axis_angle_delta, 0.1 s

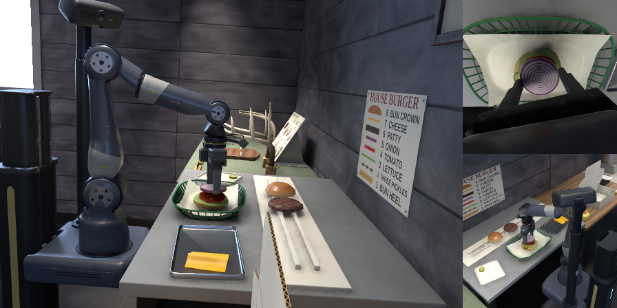R 372 54 67, 1 -1 -100, 30 -95 1, 75. Base. Camera 444 -1068 391, -2 98 -19, 100 3 6

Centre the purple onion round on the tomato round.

position: 0.1 0.0 0.0; rotation: 0.12 -0.39 0.91 0.5; gripper: 7.2
base: 0.0 0.0 0.0
